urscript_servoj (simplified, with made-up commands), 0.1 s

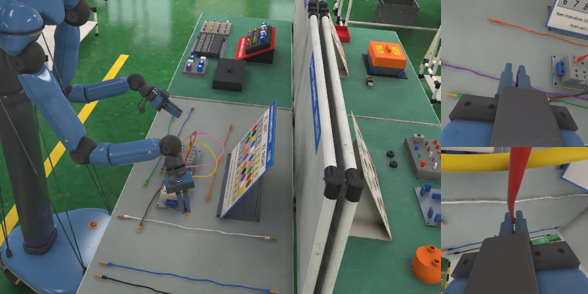R joints 5 20 91 -18 -91 -113, 613 -329 71, 30 -33 -89, 93 29 21, 8. L joints 8 -21 128 8 -53 -10, 481 249 99, 82 0 -58, 0 -100 0, 12. Torso joints 657. Base. Camera 805 -1577 1189, -6 83 -56, 99 11 6
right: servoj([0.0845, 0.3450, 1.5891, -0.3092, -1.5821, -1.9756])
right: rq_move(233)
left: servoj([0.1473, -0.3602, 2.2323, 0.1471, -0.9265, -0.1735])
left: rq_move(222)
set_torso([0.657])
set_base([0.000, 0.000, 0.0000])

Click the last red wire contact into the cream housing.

right: servoj([0.1028, 0.3093, 1.7379, -0.2421, -1.6217, -1.8887])
right: rq_move(254)
left: servoj([0.1465, -0.3599, 2.2315, 0.1459, -0.9264, -0.1725])
set_base([0.000, 0.000, 0.0002])
